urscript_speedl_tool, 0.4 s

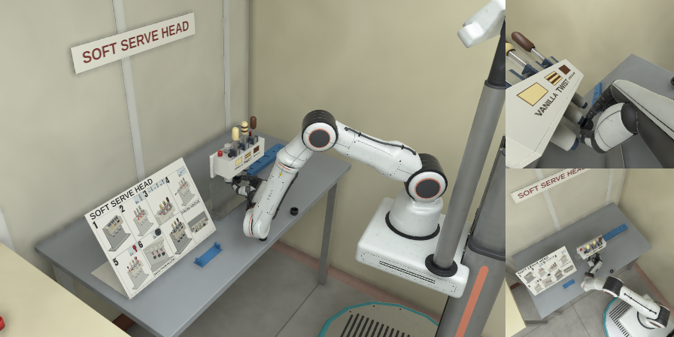R -41 1016 1522, -66 11 75, 75 1 66, 12, tips 22 43 176, 22 90 178, 10 64 89, -14 60 80, -31 59 73. Base. Camera 1128, 1 53 85, 100 -1 0

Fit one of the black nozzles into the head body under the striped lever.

speedl(in_tool([0.025, -0.001, -0.003, 0.01, 0.00, 0.02]), a=5)
rq_move(255)
set_thumb([0.000, 0.000, 0.000])
set_index([0.000, 0.000, 0.000])
set_middle([0.000, 0.000, 0.000])
set_ring([0.000, 0.000, 0.000])
set_little([0.000, 0.000, 0.000])
set_base([0.000, 0.000, 0.000])
